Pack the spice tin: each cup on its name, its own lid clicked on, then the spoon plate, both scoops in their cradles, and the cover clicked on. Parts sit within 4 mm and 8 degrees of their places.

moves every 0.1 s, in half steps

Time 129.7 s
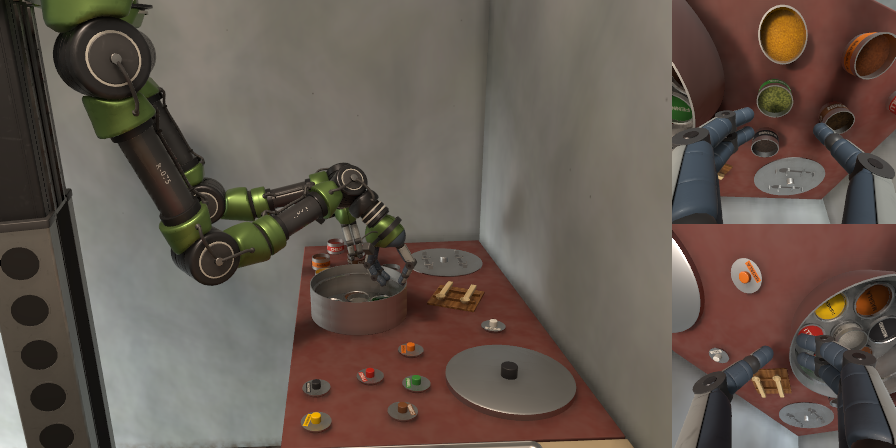C517 R530623546516598509414509551024t500480644i512521646m488521646e437586500 L508635626516598512482491598065t500542645i512459647m488460646e416586591

R559488376493532513500t500504499i500496499m500496499 L496538489
R555488373495534512500t500498501i500500501m500500501 L498518497500502500500
R549488370495534512500
R543486368496532514500i500502501m500502501
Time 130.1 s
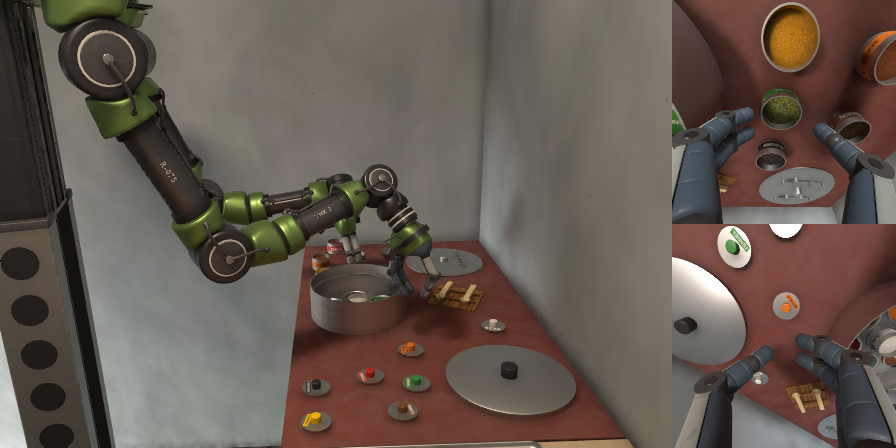C517 R539621525510599504424505565025t500479645i512521647m488521647e444584497 L507640625516598511484491598065t500542645i512459647m488460646e415587591

R535486370496530514500 L499498498
R530486378496528514500
R522488396497524511500
R516490422497518506500
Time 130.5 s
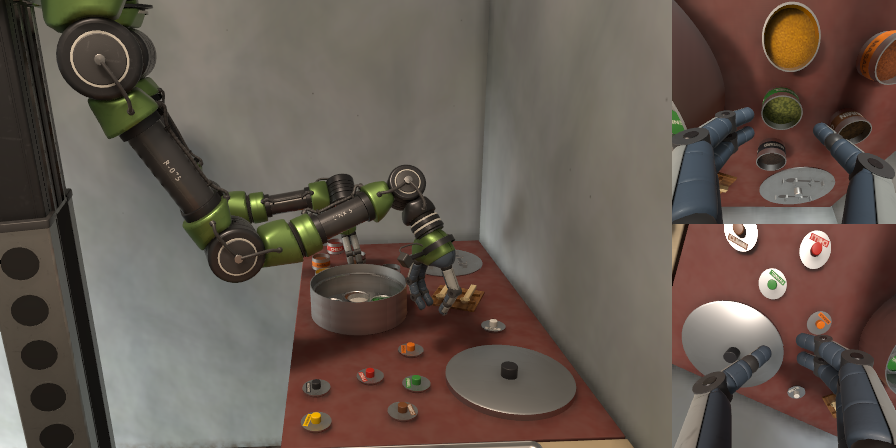C517 R545619505502600502436500577027t500477645i512522647m488521647e451582493 L507640624516598511485491598065t500542645i512459647m488460646e415587591

R508494452497512504500
hold
R500496491
hold
